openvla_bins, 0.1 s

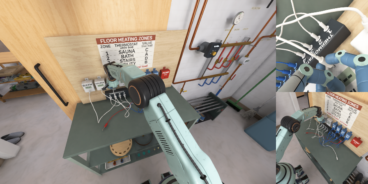R -209 -27 790, -16 47 86, -42 -83 37, 19, tips 0 27 100, 15 7 136, -8 2 137. Base. Camera 685, 0 -75 -66

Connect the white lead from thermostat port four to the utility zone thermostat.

128 127 128 128 133 132 7 128 128 128 128 128 128 128 128 128 128 128 128
